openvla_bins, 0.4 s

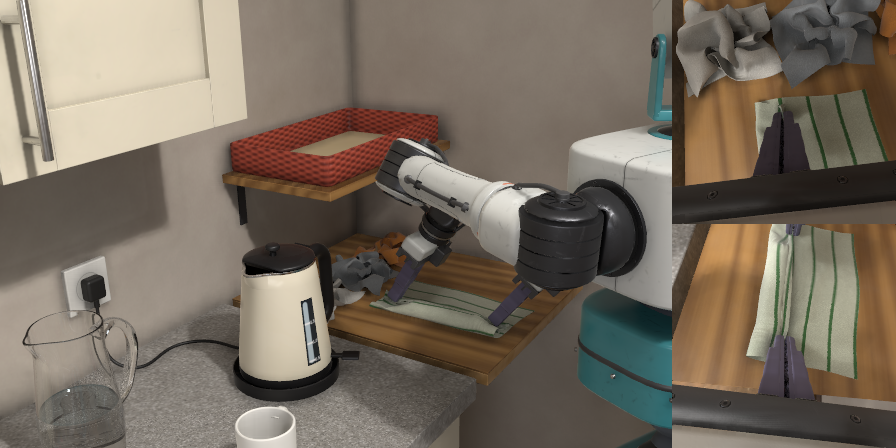R 302 172 1442, -45 65 61, 61 -28 74, 2. L 122 139 1565, -38 73 58, 61 -28 75, 2. Base. Camera 672, -4 -94 -33

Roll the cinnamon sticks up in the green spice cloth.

129 128 130 128 128 128 31 130 127 130 128 128 128 32 128 128 128
